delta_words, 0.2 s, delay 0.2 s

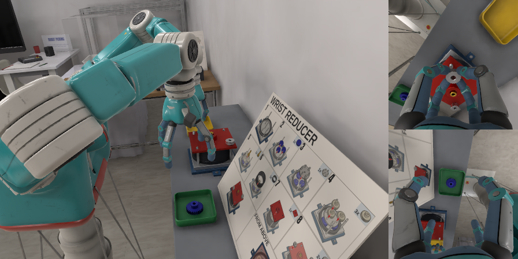R -42 318 567, 0 100 1, -84 0 54, 112, tips 0 -63 124, 62 0 124, 0 62 124, -62 0 124. L -31 390 874, 0 100 0, -3 0 100, 20, tips 0 17 122, 17 0 123, 0 -17 122, -17 0 122. Base. Camera 510, -3 43 90, 100 8 0

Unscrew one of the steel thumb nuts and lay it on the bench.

R right 0 close 18t500510499i490500499m500490499r510500499 L right 58 down 3 away 48 cw 38 close 16t500475483i464501470m501535472r535501472 B500500500
